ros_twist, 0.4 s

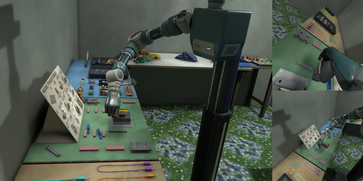R 446 -170 78, 0 0 -100, 43 90 0, 18, tips 17 23 106, 17 68 108, 6 44 74, -10 40 67, -21 39 60. Base. Camera 898 802 644, -47 -81 -35, -88 48 7

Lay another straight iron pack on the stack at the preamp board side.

twist: {linear: {x: 0.002, y: 0.004, z: -0.110}, angular: {x: 0.00, y: 0.00, z: 0.06}}
gripper: {position: 0.014}
thumb: {thumb_x: 0.003, thumb_y: 0.006, thumb_z: 0.000}
index: {index_x: 0.002, index_y: -0.005, index_z: -0.001}
middle: {middle_x: 0.003, middle_y: 0.000, middle_z: 0.000}
ring: {ring_x: 0.000, ring_y: 0.001, ring_z: -0.002}
little: {little_x: -0.001, little_y: -0.003, little_z: -0.001}
cmd_vel: {linear: {x: 0.000, y: 0.000}, angular: {z: 0.000}}
